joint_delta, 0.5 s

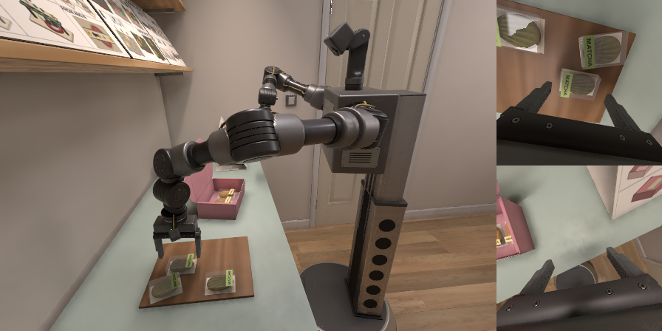R joints 115 29 -113 132 -70 -6 10, 461 -200 162, 26 0 -97, 0 -100 0, 99. L joints 101 44 -126 71 -63 15 41, 594 476 64, 6 0 -100, 97 22 6, 99. Torso joints 753. Base. Camera 277 968 552, 18 -91 -37, -98 -17 -5

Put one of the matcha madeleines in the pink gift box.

R498502499496501500495500 L483467489447484538479500 B500500500
